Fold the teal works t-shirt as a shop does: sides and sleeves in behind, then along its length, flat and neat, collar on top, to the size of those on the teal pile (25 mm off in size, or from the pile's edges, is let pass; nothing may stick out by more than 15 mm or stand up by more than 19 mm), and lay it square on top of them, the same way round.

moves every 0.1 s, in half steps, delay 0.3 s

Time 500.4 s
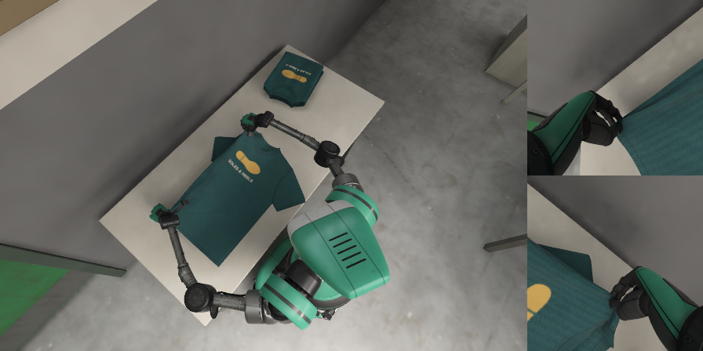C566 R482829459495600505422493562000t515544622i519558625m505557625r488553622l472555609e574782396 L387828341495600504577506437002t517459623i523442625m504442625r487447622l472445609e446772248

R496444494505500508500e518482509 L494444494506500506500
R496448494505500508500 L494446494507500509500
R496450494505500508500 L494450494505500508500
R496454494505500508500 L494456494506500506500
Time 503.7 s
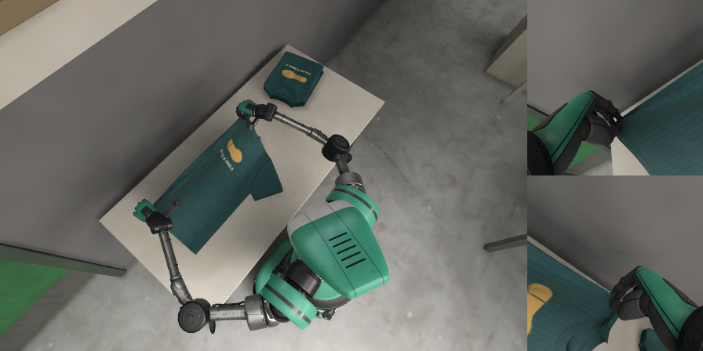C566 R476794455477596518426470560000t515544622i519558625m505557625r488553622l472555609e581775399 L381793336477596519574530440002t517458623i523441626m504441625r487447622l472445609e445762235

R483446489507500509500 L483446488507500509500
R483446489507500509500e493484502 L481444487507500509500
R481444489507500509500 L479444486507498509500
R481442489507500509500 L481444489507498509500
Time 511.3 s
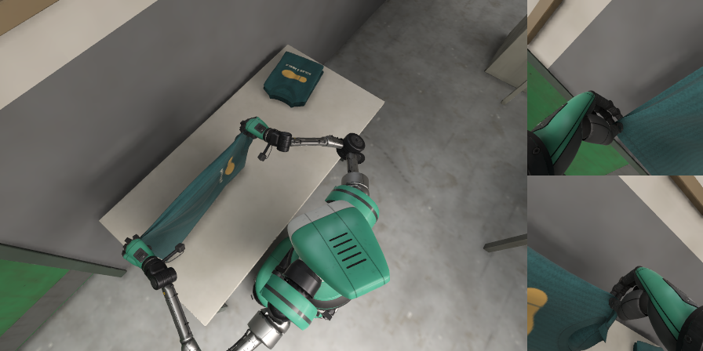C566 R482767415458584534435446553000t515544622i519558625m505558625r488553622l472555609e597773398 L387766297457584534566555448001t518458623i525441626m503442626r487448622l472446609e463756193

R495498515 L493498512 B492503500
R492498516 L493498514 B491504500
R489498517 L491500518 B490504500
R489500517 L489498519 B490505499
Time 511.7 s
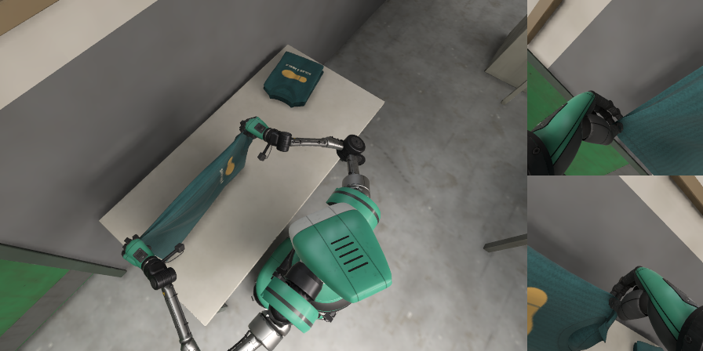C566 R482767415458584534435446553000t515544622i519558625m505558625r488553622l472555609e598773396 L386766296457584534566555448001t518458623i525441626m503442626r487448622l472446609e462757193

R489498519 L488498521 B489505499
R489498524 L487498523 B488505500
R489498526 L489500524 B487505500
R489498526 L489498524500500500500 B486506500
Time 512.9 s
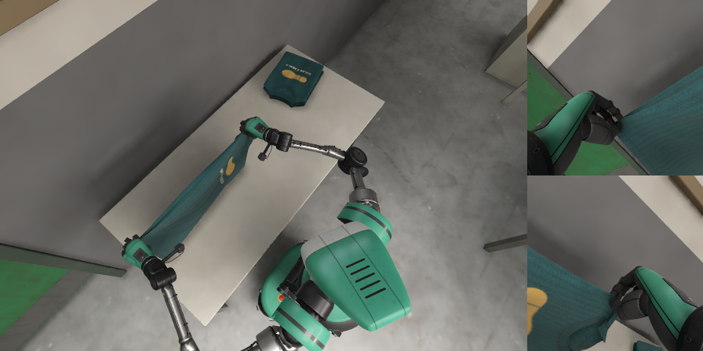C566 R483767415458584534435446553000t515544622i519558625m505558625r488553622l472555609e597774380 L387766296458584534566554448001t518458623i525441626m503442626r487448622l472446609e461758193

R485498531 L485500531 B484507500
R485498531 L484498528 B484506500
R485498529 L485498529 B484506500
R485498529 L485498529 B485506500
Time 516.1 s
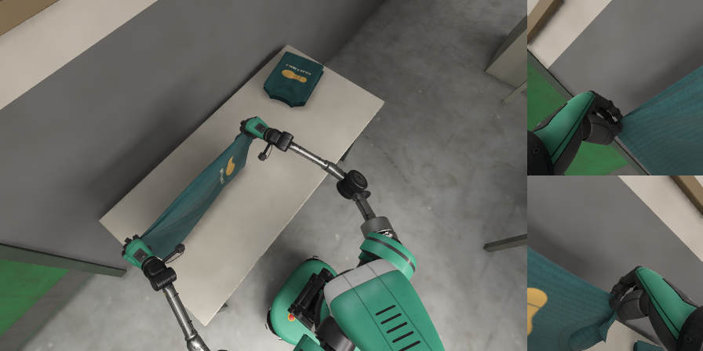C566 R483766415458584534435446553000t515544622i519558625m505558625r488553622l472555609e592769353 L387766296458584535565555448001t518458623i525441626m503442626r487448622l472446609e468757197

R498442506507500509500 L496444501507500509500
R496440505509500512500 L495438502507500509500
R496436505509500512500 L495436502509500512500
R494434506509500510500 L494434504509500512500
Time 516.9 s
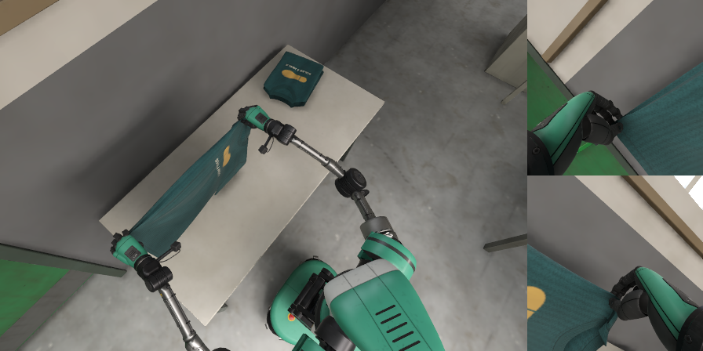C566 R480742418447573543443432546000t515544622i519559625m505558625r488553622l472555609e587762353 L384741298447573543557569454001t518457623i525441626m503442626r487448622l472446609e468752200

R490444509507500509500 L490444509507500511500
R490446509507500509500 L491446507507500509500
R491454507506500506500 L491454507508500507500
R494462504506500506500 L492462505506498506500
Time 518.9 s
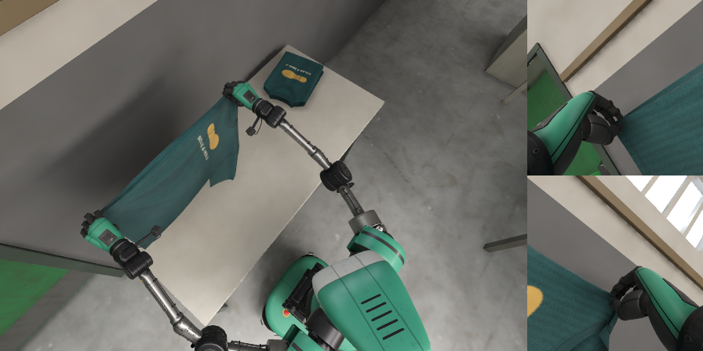C566 R466721429439562549452421538000t515545622i519559625m505558625r488553622l472555609e568753359 L370720309438561549548579461001t518457623i525441626m504441626r487448622l472446609e458745217

B536500500
B536500501
B534500500
B532500500
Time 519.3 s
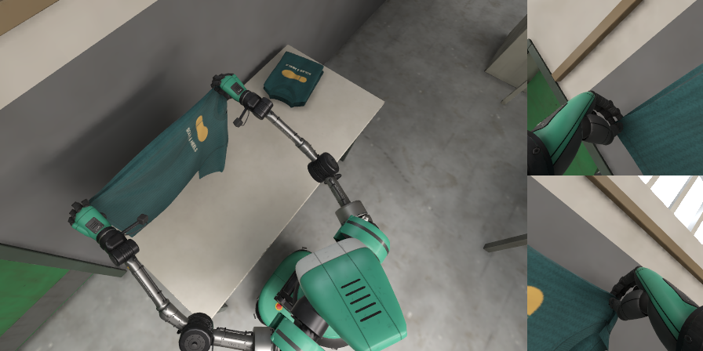C566 R454721439439562549452421538000t515545622i519559625m505558625r488553622l472555609e556753369 L358720319438562549548579462001t518457623i525441626m504441626r487448622l472446609e447745227

B529500500
B526500501
B521500500
B516500500
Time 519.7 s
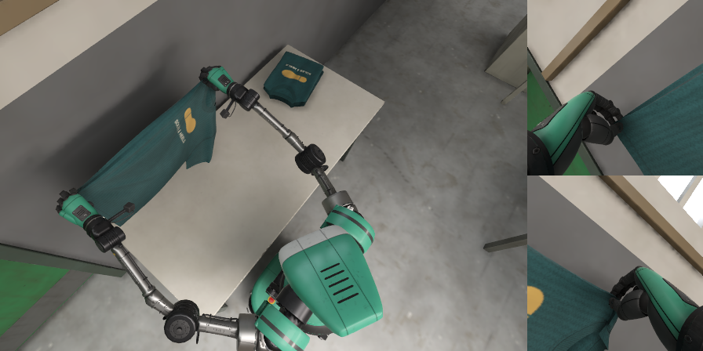C566 R442721448439562549452421538000t515545622i519559625m505558625r488553622l472555609e545753378 L346721328438562549548579461001t518457623i525441626m504441626r487448622l472446609e436745235

B511500500
B506500500
hold
hold
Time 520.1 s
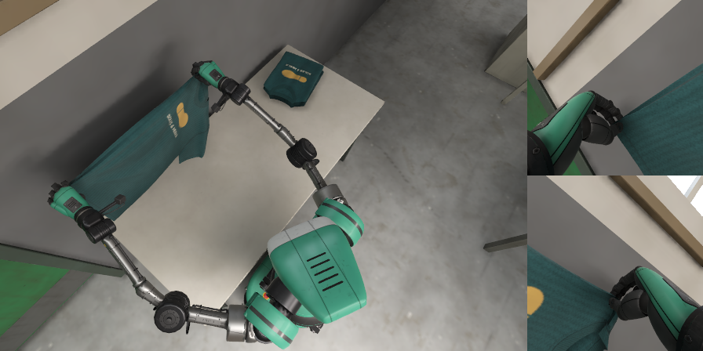C566 R435721453439562549451421538000t515545622i519559625m505558625r488553622l472555609e540753382 L339721333438562549548579461001t518457623i525441626m504441626r487448622l472446609e430745240

hold
hold
hold
hold
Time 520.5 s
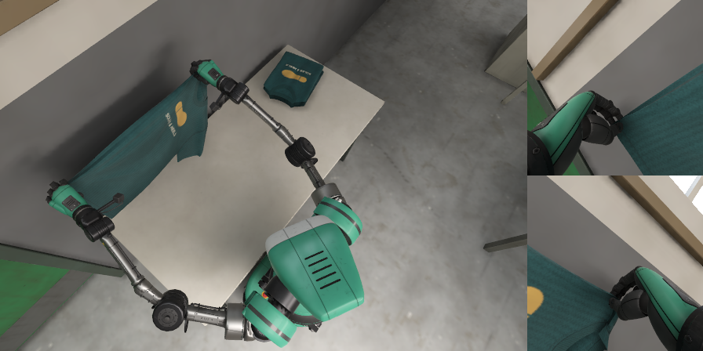C566 R435721453438562549452421538000t515545622i519559625m505558625r488553622l472555609e539753382 L340720333438561549548579462001t518457623i525441626m504441626r487448622l472446609e430745240

hold
R505514498498500499500 L503514497499500497500
R506532496497500497500 L506532496497500497500
R508542495496502494500 L506542496495500496500
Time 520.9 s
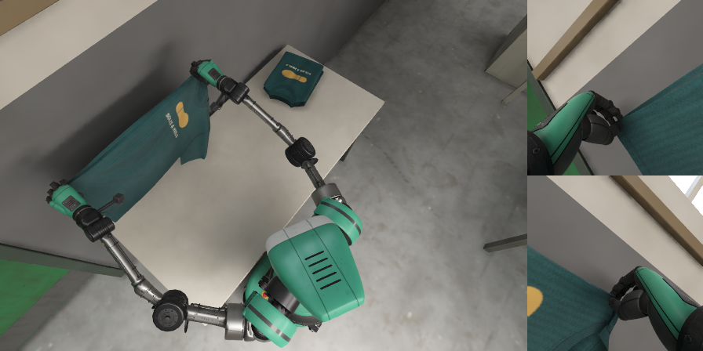C566 R435721453439562549452421538000t515545622i519559625m505558625r488553622l472555609e539753382 L339721333438562549548579462001t518457623i525441626m504441626r487448622l472446609e430745240

R509542493496502494500 L508542495496500494500
R512544491495500496500 L510546491496500494500
R514546490495498496500 L514546490496500494500
R517548487496500494500 L517548487496500494500
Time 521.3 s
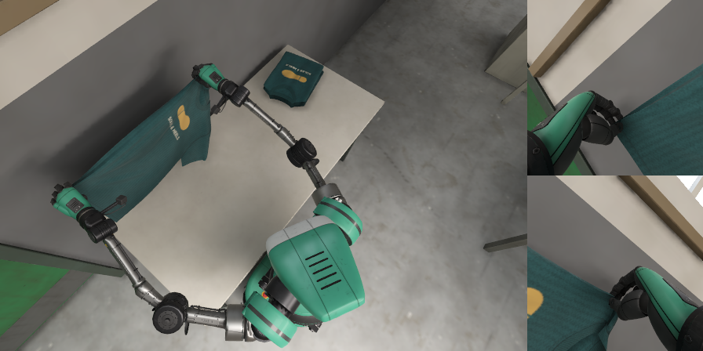C566 R436728452441564548450423540000t515545622i519559625m505558625r488553622l472555609e542758384 L340727333440564548550577460001t518457623i525441626m504441626r487448622l472446609e429749237

R521550484496500494500 L521548484496500494500
R524552481494500494500 L522550480496500494500
R527552478494500494500 L525552477496502494500e502518454
R528550474496500494500 L530550475494502494500e502514454
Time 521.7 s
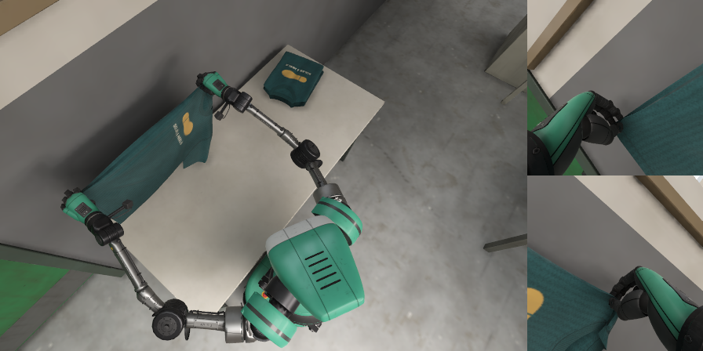C566 R439738450443568546447427543000t515545622i519559625m505558625r488553622l472555609e548765386 L343738330443568545553573457001t518457623i525441626m504441626r487448622l472446609e428754231

R533548474496500494500 L533546474494500494500e503512456
R535544474494500494500 L535546472496500494500
R535536472494500494500 L536538470496500494500
R537534469496498494500e552508504 L537534467496500492500
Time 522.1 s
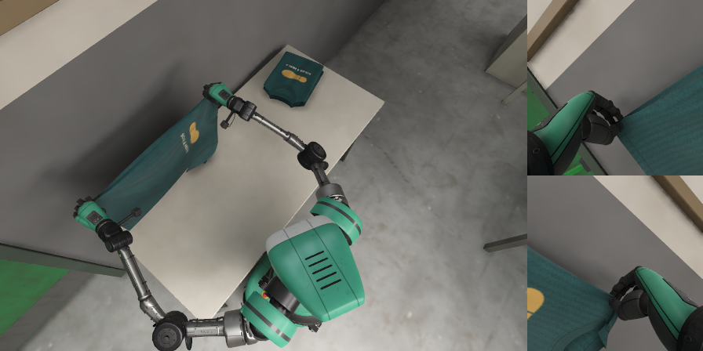C566 R445750445446572544444430545000t515545622i519559625m505558625r488553622l472555609e557772387 L349749326446572543556569455001t518457623i525441626m504441626r487448622l472446609e429757221

R543530464496498494500 L542528466496500494500
R548528462496500494500 L546526461496500494500
R548526460494500494500 L548524460496500494500
R548524460494500494500 L548526460496500494500
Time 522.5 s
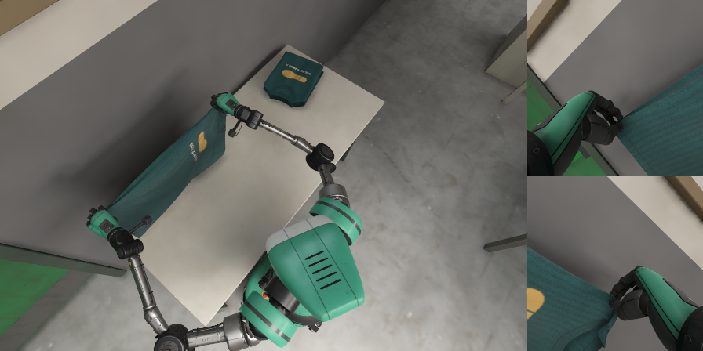C566 R453758439449575541441434547000t515544622i519559625m505558625r488553622l472555609e568774388 L357757319449575541559566453001t518457623i525441626m504441626r487448622l472446609e430760211

R548524462496500494500 L548526462496502494500
R545526463496500494500 L545526463494500494500
R544526465496500494500 L543524464494500494500
R542526466496500494500 L542526466496500494500
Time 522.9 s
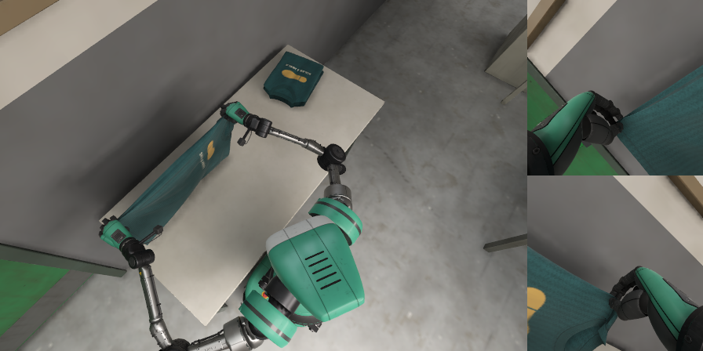C566 R463764431452579539439438549000t515544622i519558625m505558625r488553622l472555609e580775387 L367763311451578539561562451001t518457623i525441626m504441626r487448622l472446609e434761201

R539526467494498494500 L539526467496500494500
R539524469494498494500 L537526467496500494500
R538524471496500494500 L537524469496500494500
R536524470496500494500 L536522470496500494500
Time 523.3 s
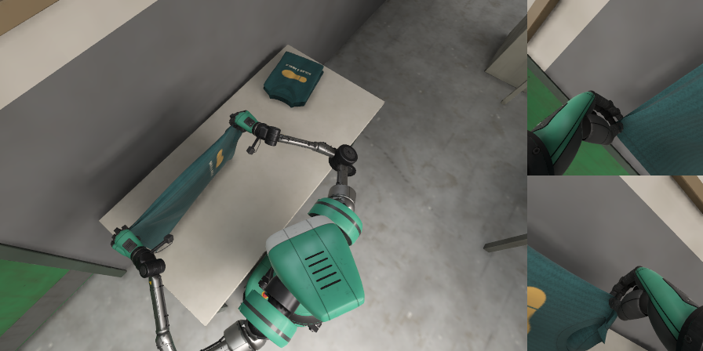C566 R473770423455581537437442551000t515544622i519558625m505558625r488553622l472555609e592772385 L376769304454581536563558449001t518458623i525441626m504441626r487448622l472446609e439760192

R534524472495500496500 L534522472496500494500
R532522475495500496500 L530522475496502494500
R529520479498500495500 L527520478
R517510487 L517512487499500497500
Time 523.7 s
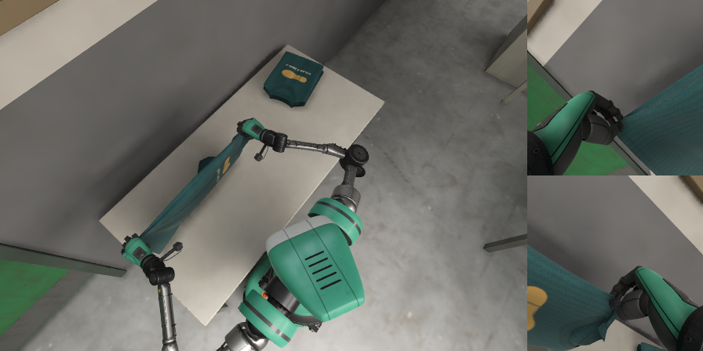C566 R480775417458584534434446553000t515544622i519558625m505558625r488553622l472555609e601767382 L384774297457584534566554448001t518458623i525441626m504441626r487448622l472446609e443759185

R506504496
R500500500498500499500
hold
hold
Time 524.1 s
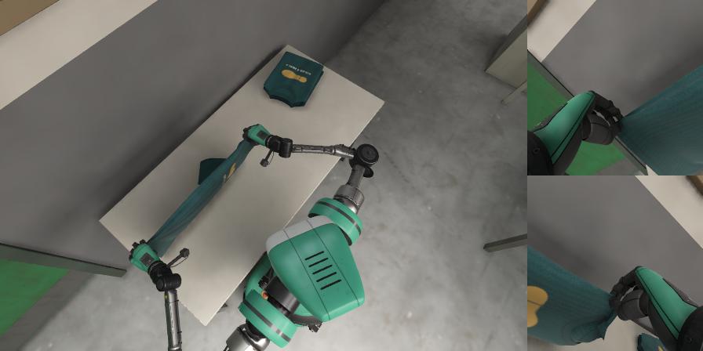C566 R485778413460585533433448553000t515544622i519558625m505558625r488553622l472555609e606763380 L389778293459585533567552447001t518458623i525441626m504442626r487448622l472446609e446758182

L501498498
hold
L501498498
L501498498
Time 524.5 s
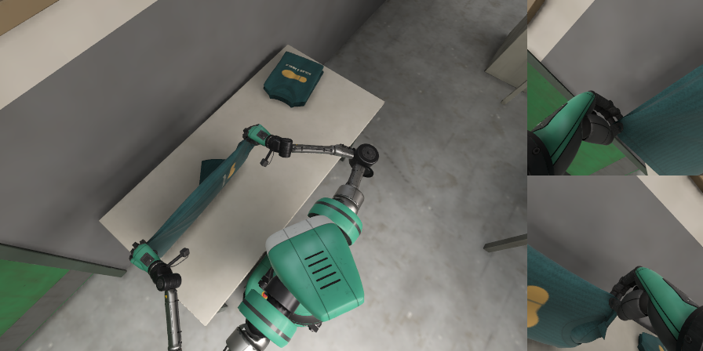C566 R485778413460586532433449554000t515544622i519558625m505558625r488553622l472555609e606763380 L389778294460586532567552447001t518458623i525441626m504442626r487448622l472446609e446758182

hold
L501498498
hold
hold
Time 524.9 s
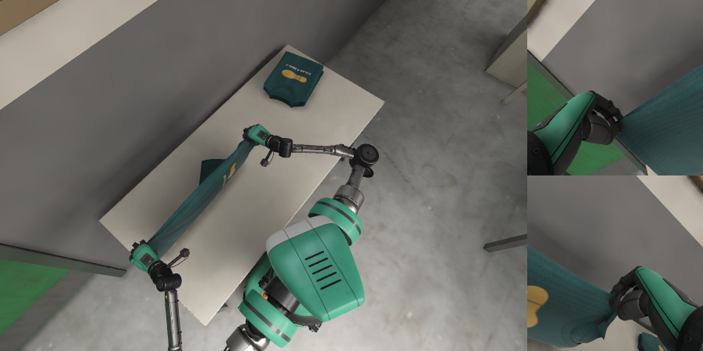C566 R485778413460586532433449554000t515544622i519558625m505558625r488553622l472555609e606763380 L389778293460586532567552447001t518458623i525441626m504442626r487448622l472446609e446758182

hold
hold
hold
hold
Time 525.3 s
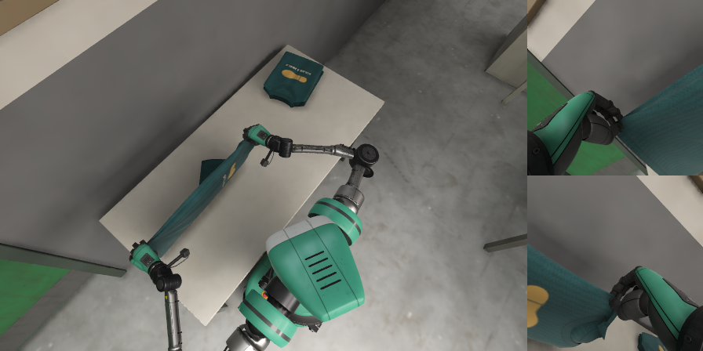C566 R485778413460586532433449554000t515544622i519558625m505558625r488553622l472555609e606763380 L389778293460586532567552447001t518458623i525441626m504442626r487448622l472446609e446758182

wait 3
R499498502 B499500500
R497498503 L497498501 B498500500
R497498503 L497498503 B497500500
R494498504 L494498504 B496500500
R494500506 L492498505 B495500500
R491500507 L488500509 B494500500
R488498509 L488500509 B492500500
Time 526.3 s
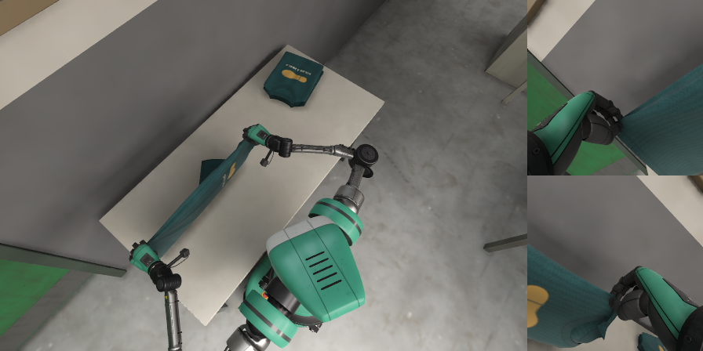C566 R485778413460586532433449554000t515544622i519558625m505558625r488553622l472555609e605764380 L389778293460586532567552446001t518458623i525441626m504442626r487448622l472446609e446758182

R488498510 L488498510 B491500500
R487498512 L488498510 B490500500
R484498514 L485498512500500500500 B490500500
R482498515e478510507 L480498514 B489500500
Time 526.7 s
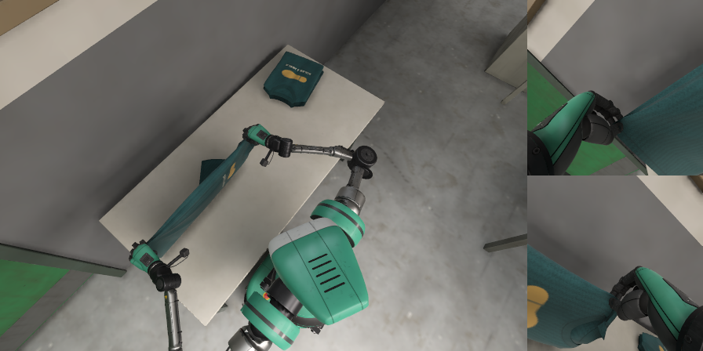C566 R485778413460586532433449554000t515544622i519558625m505558625r488553622l472555609e605767379 L389778293460586532567552446001t518458623i525441626m504442626r487448622l472446609e447759182

R480498514 L479498516 B488499500
R479498516 L479500516 B486499500
R481500519 L479500516 B486500500
R481498519 L479496518e486498521 B485500500
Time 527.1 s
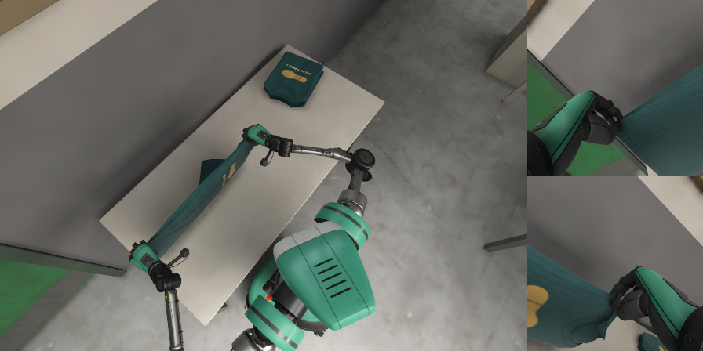C566 R485778414460586532433449554000t515544622i519558625m505558625r488553622l472555609e604770378 L389778294460586532567551446001t518458623i525441626m504442626r487448622l472446609e448760183

R477498517 L477498517 B485500500
R474498520 L474500518 B484500500
R475496521 L474498520 B484500500
R475498521 L474498520 B483500500
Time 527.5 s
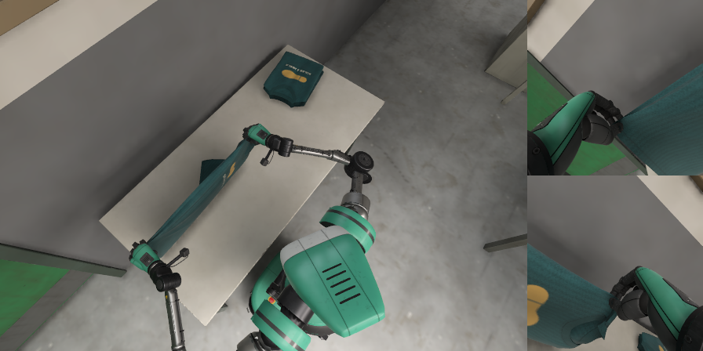C566 R485779413460586532433449554000t515544622i519558625m505558625r488553622l472555609e602774376 L389778294460586532567551446001t518458623i525441626m504442626r487448622l472446609e450761184

R475498521 L475498521 B483500500
R475498521 L474498520 B482499500
R473498522 L474498520 B482499500
R473498522 L473498522 B482500500
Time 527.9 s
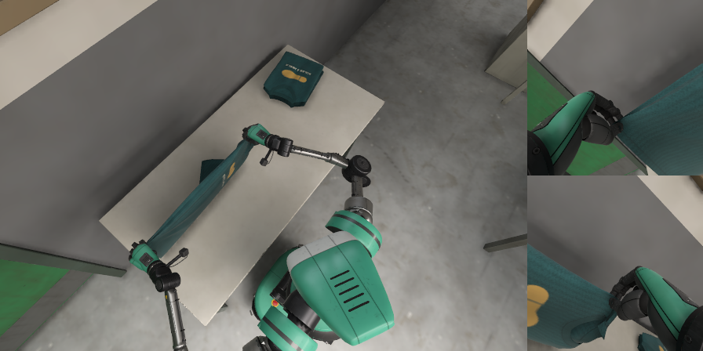C566 R485778414460586532433449554000t515544622i519558625m505558625r488553622l472555609e601777372 L388778294460586532567551446001t518458623i525441626m504442626r487448622l472446609e453762185

R473498522 L473498522 B483500500
R474498520 L472500520 B483500499
R474500520 L474500520 B483500500
R475500523 L475498521 B483500500
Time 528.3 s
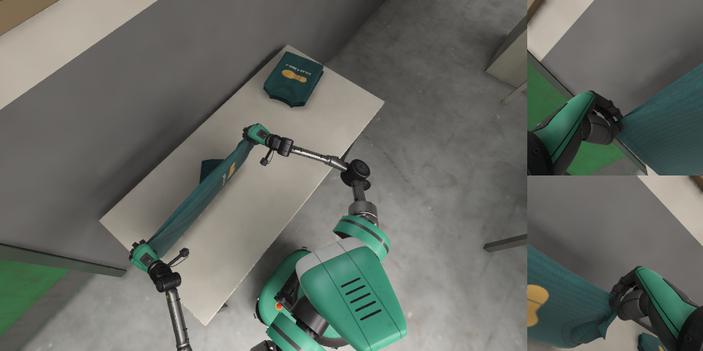C566 R485778414460586532433449554000t515544622i519558625m505558625r488553622l472555609e599778368 L389778294460586532567551446001t518458623i525441626m504442626r487448622l472446609e456763187

R475498521 L474498518 B483499500
R476496519 L476498519 B484500500
R478498520 L478498520 B484500500
R476498519 L476498519 B485500500
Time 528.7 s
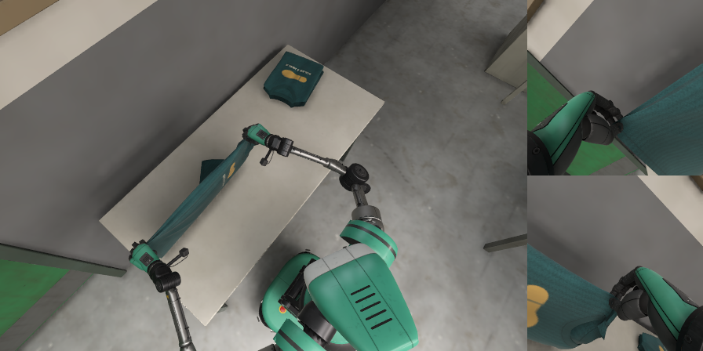C566 R485779414460586532433449554000t515544622i519558625m505558625r488553622l472555609e598778364 L389778294460586532567551446001t518458623i525441626m504442626r487448622l472446609e460763188

R477498517 L475500516 B486499500
R481500517 L479498516 B487500500
R481500517 L481498517 B487500500
R482500515 L482498515 B488500500
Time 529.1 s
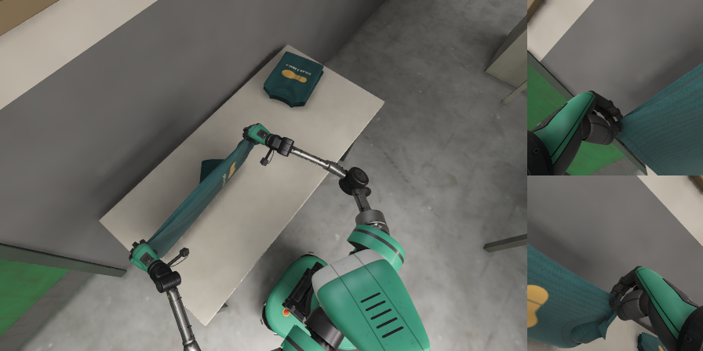C566 R485778414460586532433449554000t515544622i519558625m505558625r488553622l472555609e597778359 L389778294460586532567551446001t518458623i525441626m504442626r487448622l472446609e464763191

R483496511 L483500511 B489500500
R485498512 L485500512 B490500500
R485500512e485490499 L487500512e498490518 B491500500
R488498510 L486498510e498490516 B492500500
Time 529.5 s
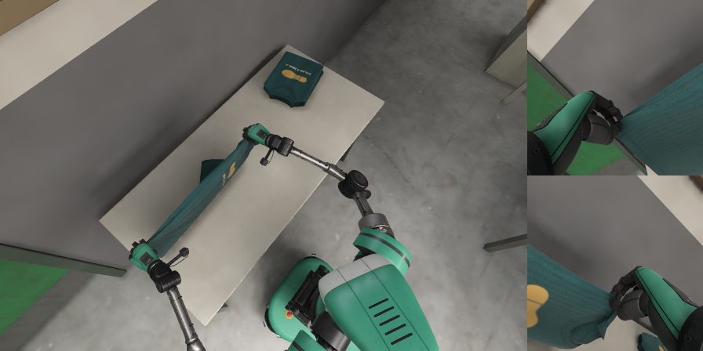C566 R485778414460586532433449554000t515544622i519558625m505558625r488553622l472555609e595777356 L389778294460586532567551446001t518458623i525441626m504442626r487448622l472446609e467763192

R490498509 L488496509 B493500500
R494498506 L492500505 B494499500
R495498507 L494498504 B495500500
R496498505 L496498505 B496500500
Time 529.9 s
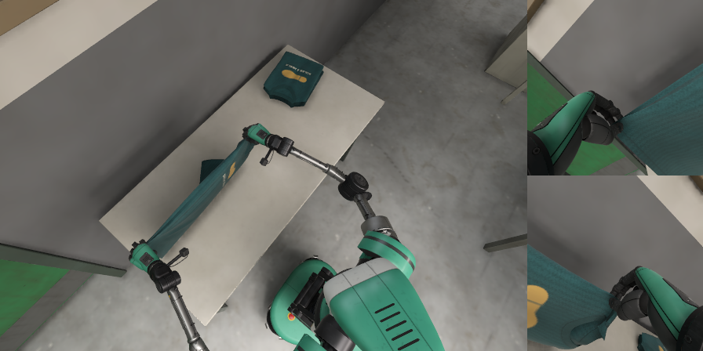C566 R485778414460586532433449554000t515544622i519558625m505558625r488553622l472555609e595775353 L389778294460586532567552446001t518458623i525441626m504442626r487448622l472446609e469762194

R497500503
hold
hold
L498500499
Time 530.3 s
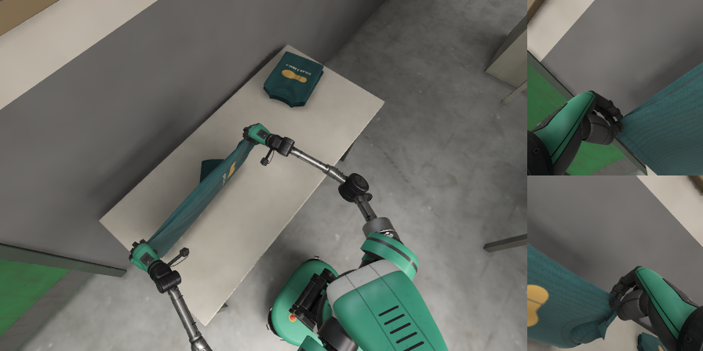C566 R485778414460586532433449554000t515544622i519558625m505558625r488553622l472555609e595775352 L389778294460586533567552446001t518458623i525441626m504442626r487448622l472446609e471762195

hold
hold
hold
hold
